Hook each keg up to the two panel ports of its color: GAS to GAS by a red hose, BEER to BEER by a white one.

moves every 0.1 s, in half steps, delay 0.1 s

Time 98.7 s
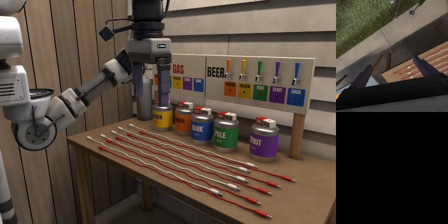C516 R489537389501600501449500586110e470520465

hold
R500494500
R500480500e500480500
R500464500e500462500
R500454500e500454500
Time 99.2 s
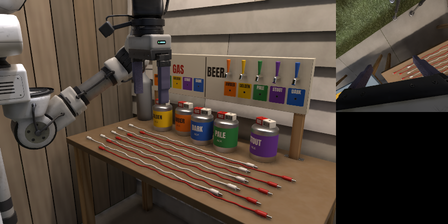C516 R489533389500600501449500586110e470519465

R500456500e500458500
R500464500e502462502
R500482500e502478502
R500496500
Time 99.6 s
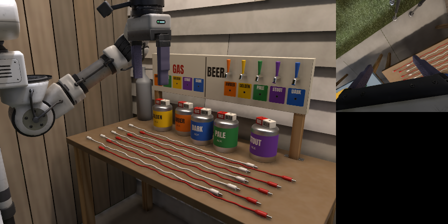C516 R489525389501600501449500586110e470509465

hold
hold
hold
B502499502
B510496508
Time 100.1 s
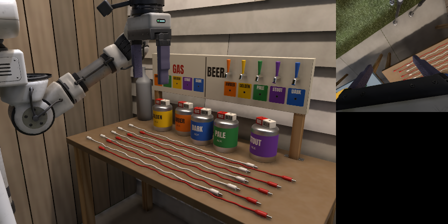C516 R489525389501600501449500586110e470509465

B522492518
B536488529
B547484538
B555481545
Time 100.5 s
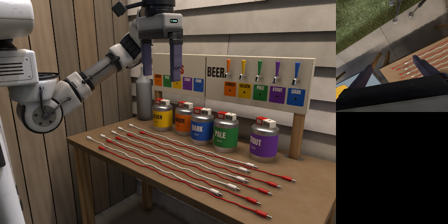C516 R497525397501600501445500583110e475509472

B559480548
B560480549
B557481546
B551483542
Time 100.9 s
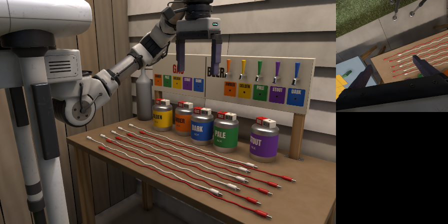C516 R521525423500600501434500575110e487509495

B541486534
B529490524
B515495513
hold
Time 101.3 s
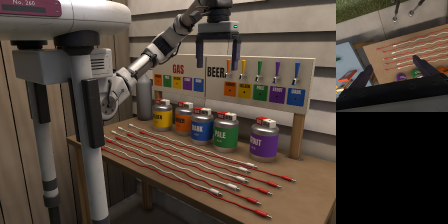C516 R536525445500600500426500568110e495509513

hold
hold
hold
hold
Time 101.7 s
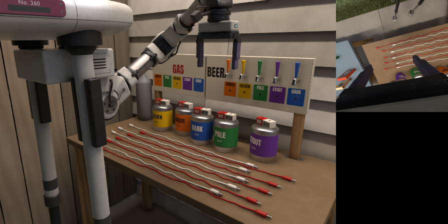C516 R535525446500600501426500567110e495509514

hold
hold
R506526511493486505460
R514556523486468510460
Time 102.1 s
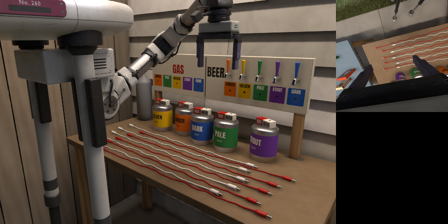C516 R536525446500600500425500567110e495509514

R521586537477452514460
R526602544468442516500
R532612547463436513460
R535614550464434509460
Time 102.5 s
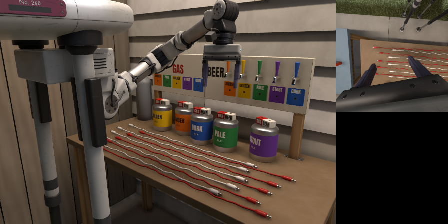C516 R540544454493598480406501535080e491521524

R537616550462434505461
R539616550461434501500
R541616551460434494500
R541614551461434489500
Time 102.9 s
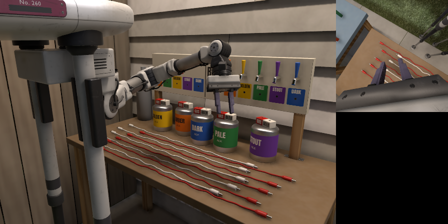C516 R548568464507588453401501487034e477544538

R543614551460434484500
R544612555463436481500
R547608564467442479500
R547602574474448479500
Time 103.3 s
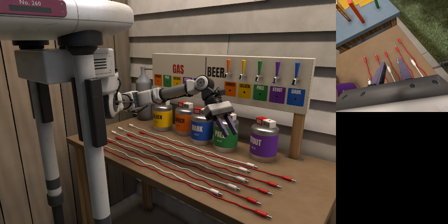C516 R558592475542569441418501443034e455572542

R546592588483456482500
R546582602490464490500
R544572610495472495500
R544568610498478498500
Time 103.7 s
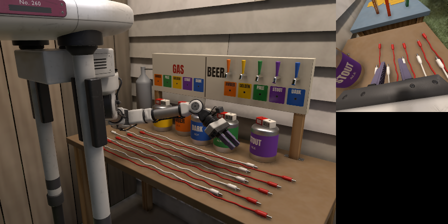C516 R568610494565556449438500421034e442592536

R540564597500484500500
R538562579502488500500
R532560547502492500500
R525558517
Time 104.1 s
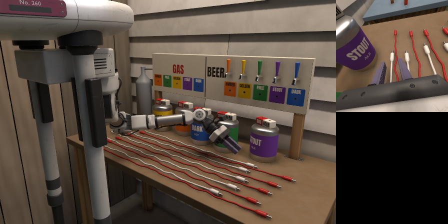C516 R576623513571555456447500415034e445597534

R518548499
R513534496502498500500
R504516499
R500504498
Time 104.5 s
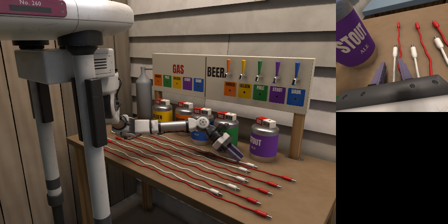C516 R580632513571556458449501414034e448600531

hold
hold
hold
R517506487500502500497
R532512472
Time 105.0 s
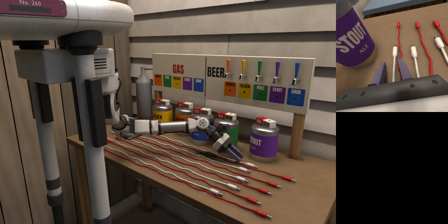C516 R580632513571556458449501414034e448601531

R542518463500502500500
R541518465500502500500
R537524466
R534532470500502502500
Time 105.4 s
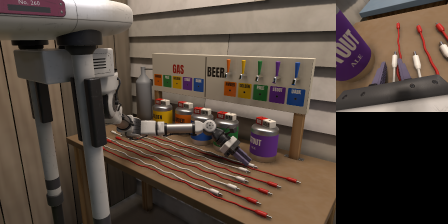C516 R588634507571555456447500415031e456601530

R527540475
R523550478
R518550481
hold
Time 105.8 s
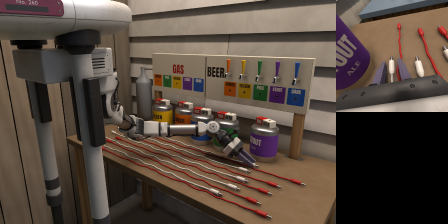C516 R591634505571554455447499415031e460601529

R516550483
R516550483506500503500
R516546483
R516528481
R516510481505500505469
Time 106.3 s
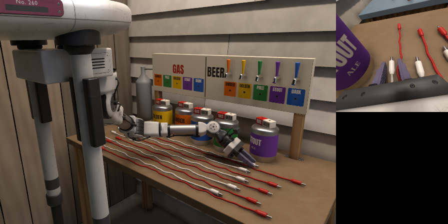C516 R591634505571554454447499415031e460601529

R514506482
R508506489504500501500
hold
hold
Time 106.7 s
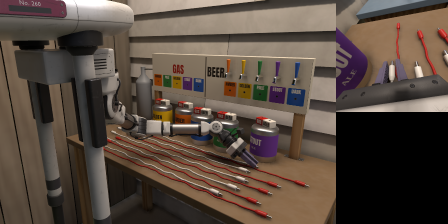C516 R593634502570556455446499416016e462600529

hold
hold
hold
hold
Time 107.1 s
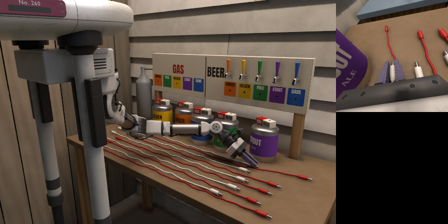C516 R593634502570555455446500416014e462600529

hold
R499508506502498500520
hold
hold
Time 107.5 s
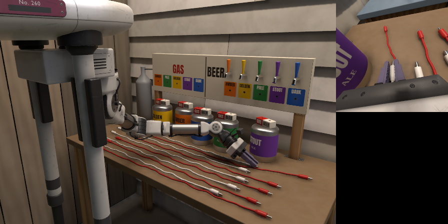C516 R593634502570555455446500416014e462600529

hold
hold
hold
hold
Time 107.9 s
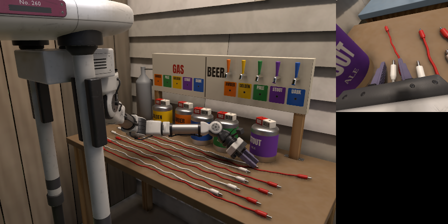C516 R593634503571555456447500415033e462600530

hold
R480504506
R464500516
R459496525
R461494525
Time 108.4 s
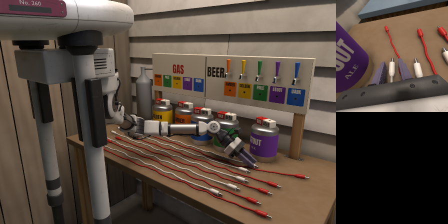C516 R590634504571555456447500415034e458600530

R468494518
R477496512
R489498506
hold
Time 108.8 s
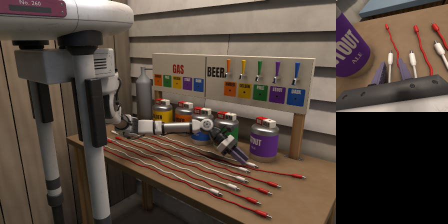C516 R583632508571556456447500415034e452600531

R500500500
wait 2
R520510494500500500497
R539520489500498500500
R545526486
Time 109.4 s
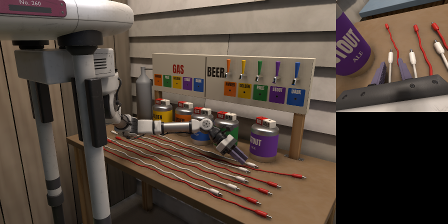C516 R584633508570556456447500415034e453600531

R539528487500496500500
R535540486
R529548487
R521550488
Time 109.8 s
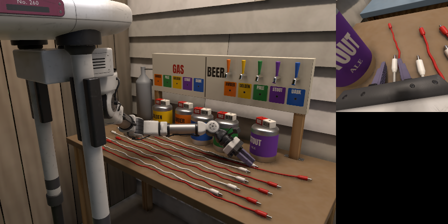C516 R591634506572554456448499415031e460601529

hold
R516550489
hold
R516546489
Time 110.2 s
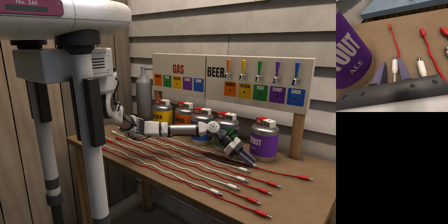C516 R591634506572553455448498415031e460601529

R518528489
R519510487507498503469
R516506489e512496500
hold
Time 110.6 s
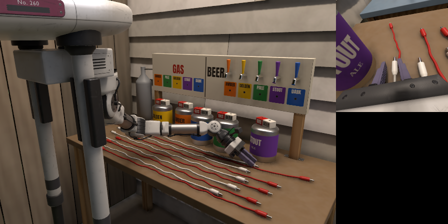C516 R593634505571555456448499415031e461600530

hold
hold
R502508502
hold
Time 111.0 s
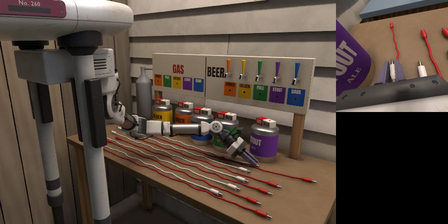C516 R594634504571555457448500415014e462600529

hold
R501508504502500500520
hold
hold
R499508504500498502500
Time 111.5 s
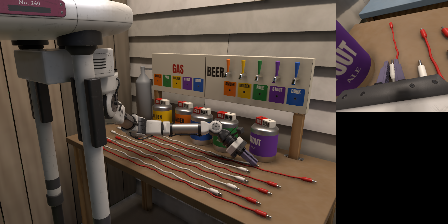C516 R594634504571555457448500415014e462600529

hold
hold
hold
hold
R482504507
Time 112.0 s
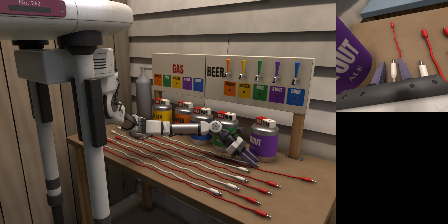C516 R594634505572555457449500414034e462600529

R466500516
R459496523
R459494521
R468494516
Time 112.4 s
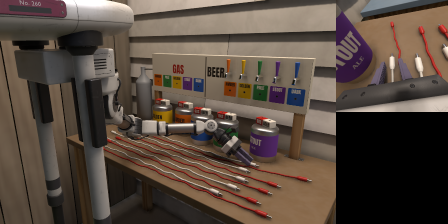C516 R587633508571556457449500414034e457600530

R477494512
hold
hold
hold
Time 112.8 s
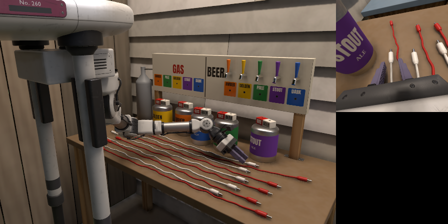C516 R584632510571556457449500414034e452600531

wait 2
R520510494500494500496
R537520487500490500500
R544526482500488500500
R539528485502490500500
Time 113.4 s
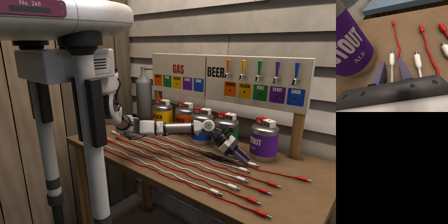C516 R587634509573556460452500413034e455601530

R533538488502494500500
R527548489
R520548490504498503500
hold
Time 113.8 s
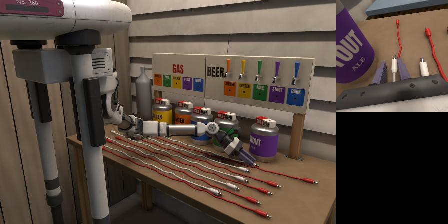C516 R592634507575554462455499411031e459601529

R516548491
hold
hold
hold
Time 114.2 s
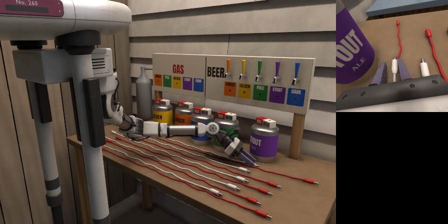C516 R592634507575554461455498411030e459601529

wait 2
R516526489
R516510489507498503470
R516506489
hold
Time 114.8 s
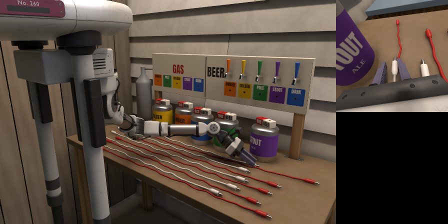C516 R593634506574555462455498411030e460600530

hold
hold
hold
R501510504
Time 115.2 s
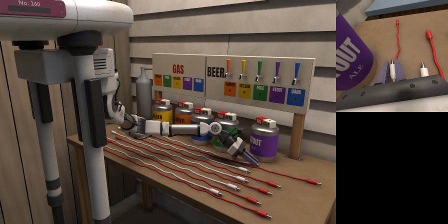C516 R594634505574555463455499410014e461600530

hold
hold
R502502502
R502496500502498500520
hold
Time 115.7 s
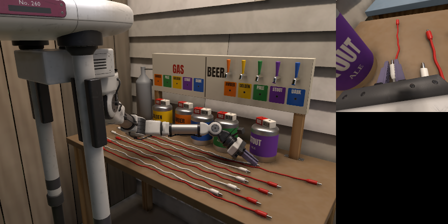C516 R594634505574556463456500410014e461600530

R500496500
hold
hold
hold
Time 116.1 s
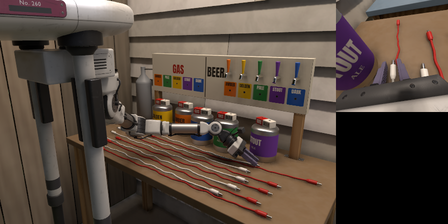C516 R595633505575556464456500410033e461599530

hold
hold
R482500509
R466498516
R459498521
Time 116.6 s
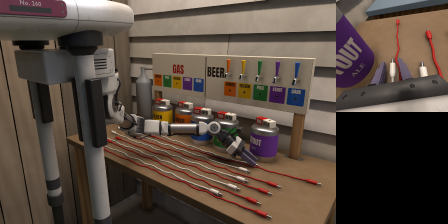C516 R592633506575556464456500410034e460599530

R462498517
R469498514
R478498510
R488500508
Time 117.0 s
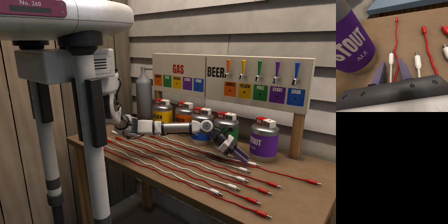C516 R585632510575556464456500410034e452600531

R496500501
hold
hold
hold
R521510496500494500496
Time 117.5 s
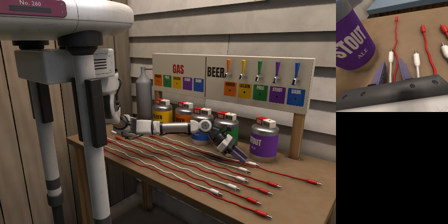C516 R584632510575556464456500410034e450600531

R541520489500488500500
R546526484500488500500
R539530487502490500500
R534540490502492502500
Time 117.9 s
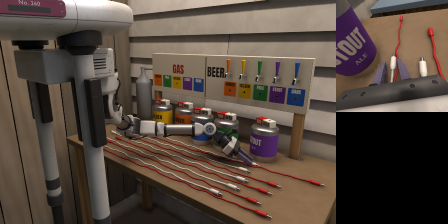C516 R591634509577555468463500407030e455600531

R529550489
R522552490
hold
hold
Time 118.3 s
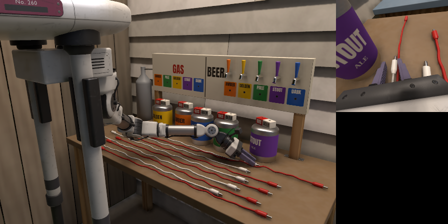C516 R593634508579554470465499407030e458601530

hold
hold
R516528491
R516510491505498505470
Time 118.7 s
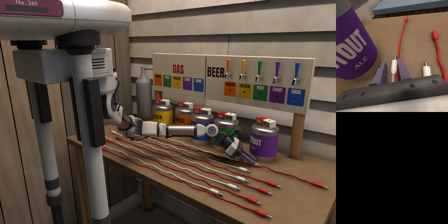C516 R593634508579554469464499407030e458601530

R516508491
R509508494
hold
hold
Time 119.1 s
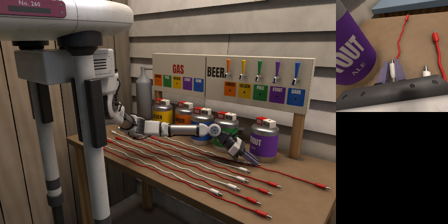C516 R595634506578555470465499406014e460600530

hold
R502508502
hold
hold
R502508502502500500519
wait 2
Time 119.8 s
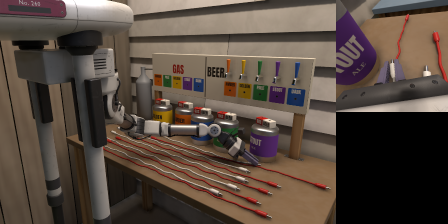C516 R595634506578555471465500406014e460600530

hold
R498508498
hold
hold
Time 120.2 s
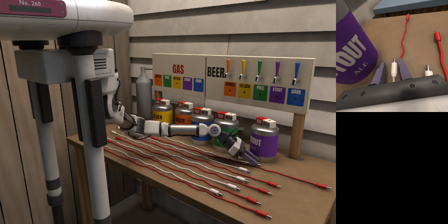C516 R596634507578555471465500406033e460600530

hold
R481504503
R464500507
R455498514
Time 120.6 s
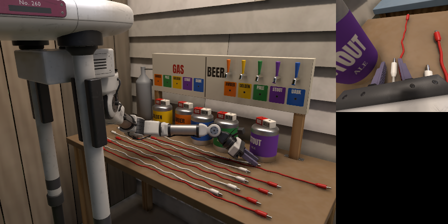C516 R594634507578555471465500406033e459600530

R457494512e459508500
R468494510
R476496508
R487498504
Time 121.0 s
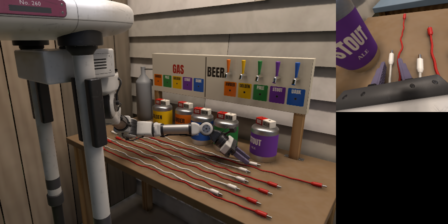C516 R586632510578556471465500406033e451601531

hold
hold
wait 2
R500500500500500500487
hold
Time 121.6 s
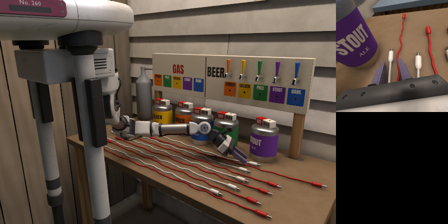C516 R584632510578556471465500406033e449601531

hold
hold
hold
hold
R506500501500504500500
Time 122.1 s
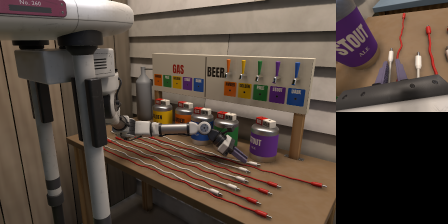C516 R584632510578556471465500406020e449601531

R518500501500512500500
R524506503500514500500
R518516499
R509518498500504500505
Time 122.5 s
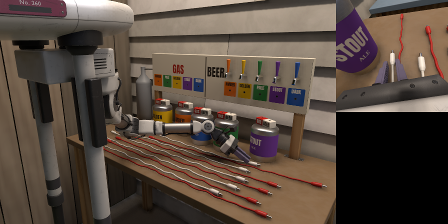C516 R588633511576556466458500409020e453600531

hold
hold
hold
R500510498
